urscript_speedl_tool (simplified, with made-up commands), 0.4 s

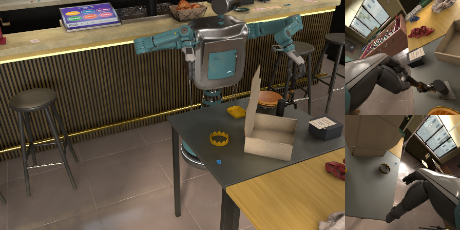R 80 726 1704, 0 100 0, 6 0 -100, 96, tips 15 -12 123, 21 106 124, 4 106 125. L 638 749 1673, -1 100 0, -74 0 67, 19, tips 14 -30 124, 24 -64 125, 5 -64 124. Base. Camera 997, -2 50 86, 100 3 0

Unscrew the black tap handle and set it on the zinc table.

right: speedl(in_tool([0.000, 0.000, 0.000, 0.00, 0.00, 0.00]), a=5)
right: rq_move(0)
right: set_thumb([0.000, 0.000, 0.000])
right: set_index([0.000, 0.000, 0.000])
right: set_middle([0.000, 0.000, 0.000])
left: speedl(in_tool([-0.001, -0.001, -0.006, 0.03, 0.01, -1.86]), a=5)
left: rq_move(244)
left: set_thumb([0.000, 0.000, 0.000])
left: set_index([0.000, 0.000, 0.000])
left: set_middle([0.000, 0.000, 0.000])
set_base([0.000, 0.000, 0.000])
